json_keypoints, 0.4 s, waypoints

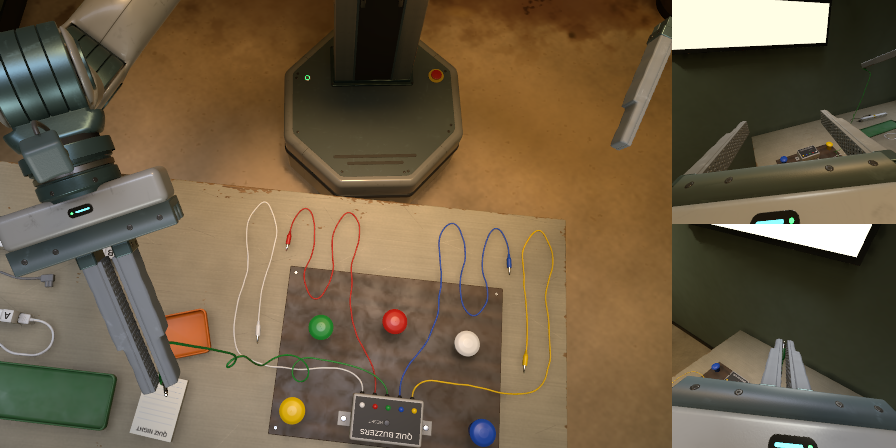R 825 -283 1293, 85 29 -45, 32 -95 0, 7. L 628 233 1261, 88 -43 -19, -42 -90 9, 128. Base. Camera 837 -130 1784, -28 1 -96, 2 100 0
{"right": {"points": [722.9, -317.8, 1346.4, 820.2, -270.5, 1292.8, 828.9, -296.3, 1292.8]}, "left": {"points": [522.6, 285.3, 1284.7, 596.8, 166.6, 1268.3, 659.6, 299.9, 1254.7]}, "base": [0.0, 0.0, 0.000]}

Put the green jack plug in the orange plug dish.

{"right": {"points": [677.8, -378.6, 1216.3, 774.9, -354.4, 1149.3, 777.8, -374.2, 1149.3]}, "left": {"points": [522.6, 285.1, 1284.7, 596.9, 166.5, 1268.2, 659.6, 299.9, 1254.8]}, "base": [-0.1, 0.0, 0.000]}
